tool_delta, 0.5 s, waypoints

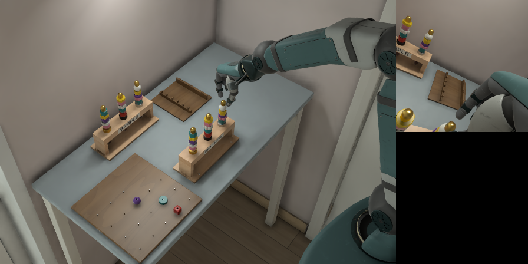R 85 910 950, -8 100 -5, -50 0 86, 12, tips 15 27 125, 15 66 126, 6 44 74. Base. Camera 1090, 1 74 67, 100 -2 0

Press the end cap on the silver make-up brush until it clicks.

R498450435500500500509t500495500i500506500m500500499 B500500500
